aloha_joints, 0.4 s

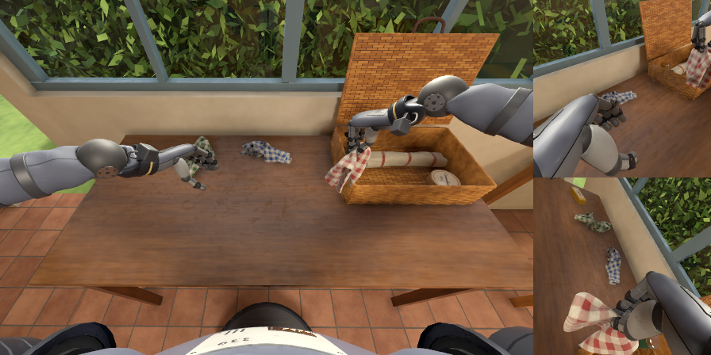R joints 106 63 -111 105 99 -45 -5, 545 -245 290, 0 0 -100, 72 69 0, 1, tips 15 33 126, 20 49 125, 4 50 125, -12 48 122, -27 49 109. L joints 91 73 -105 126 73 -28 52, 459 157 272, -8 -51 -85, -95 29 -9, 50, tips 15 -15 124, 21 -79 126, 4 -80 125, -13 -80 122, -28 -82 109. Torso joints 788. Base. Head 0 52. Camera 125 1 692, 62 0 -79, 0 -100 0
[1.586, 1.270, -1.827, 2.205, 1.273, -0.491, 0.916, 0.52, 0.015, -0.015, 0.124, 0.021, -0.079, 0.126, 0.004, -0.080, 0.125, -0.013, -0.080, 0.122, -0.028, -0.082, 0.109, 1.853, 1.101, -1.939, 1.828, 1.722, -0.783, -0.095, 0.01, 0.015, 0.033, 0.126, 0.020, 0.049, 0.125, 0.004, 0.050, 0.125, -0.012, 0.048, 0.122, -0.027, 0.049, 0.109, 0.788, 0.000, 0.000, 0.000, 0.001, 0.907]

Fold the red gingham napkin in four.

[1.568, 1.203, -1.803, 2.191, 1.186, -0.487, 1.106, 0.52, 0.015, -0.015, 0.124, 0.021, -0.080, 0.125, 0.004, -0.080, 0.125, -0.013, -0.080, 0.122, -0.028, -0.082, 0.109, 1.858, 1.060, -1.984, 1.962, 1.435, -0.719, 0.439, 0.00, 0.017, 0.052, 0.119, 0.020, 0.039, 0.121, 0.005, 0.046, 0.123, -0.012, 0.047, 0.122, -0.027, 0.050, 0.109, 0.789, 0.000, 0.000, 0.000, 0.001, 0.907]
